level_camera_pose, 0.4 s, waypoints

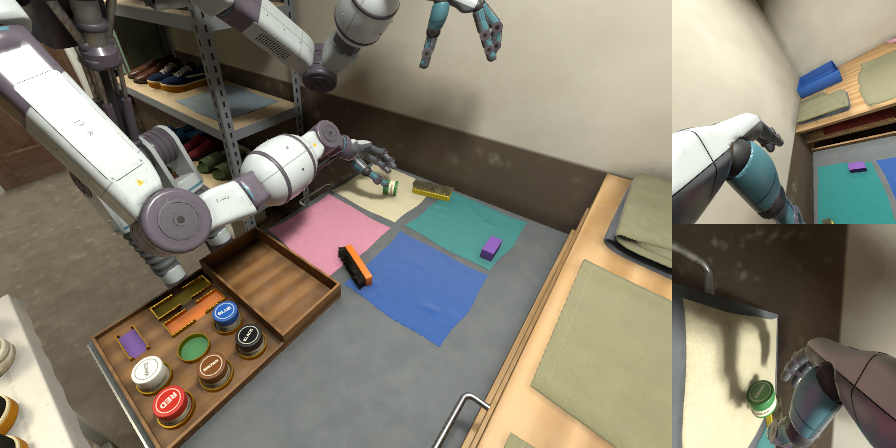R 145 533 876, 77 59 -23, 28 0 96, 68, tips 21 14 153, 30 102 155, 6 103 155. L 273 187 812, 17 98 -5, -94 18 29, 119, tips 21 14 152, 30 -130 154, 6 -130 154. Base. Camera 606, -1 64 77, 100 2 0
R536633469577559477528500596068t500500500i500500500m500500500 L568547453517598495406518529119t500500500i500500500m500500500 B500500500

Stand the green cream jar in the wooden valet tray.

R536644469578557476529499596069
